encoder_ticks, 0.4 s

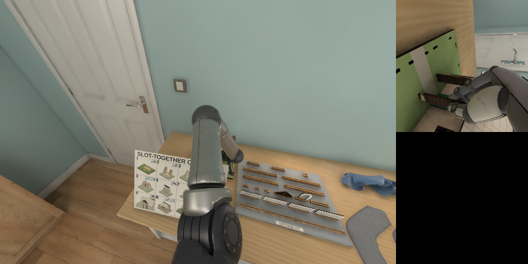R joints -41 117 102 103 -61 69 -18, 108 -607 79, 2 -57 -82, 100 1 2, 0, tips 13 32 104, 20 43 106, 5 43 105, -8 35 47. Torso joints 830. Base. Head -75 40. Camera 72 -85 712, 20 -74 -64, -96 -27 0
1585,3376,3206,3218,1356,2830,1842,0,13,32,104,20,43,106,5,43,105,-8,35,47,830,0,0,2048,1200,2503

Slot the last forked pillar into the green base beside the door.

1586,3368,3209,3213,1356,2827,1837,1,14,45,99,18,36,103,4,37,102,-8,36,47,830,0,0,2048,1201,2503
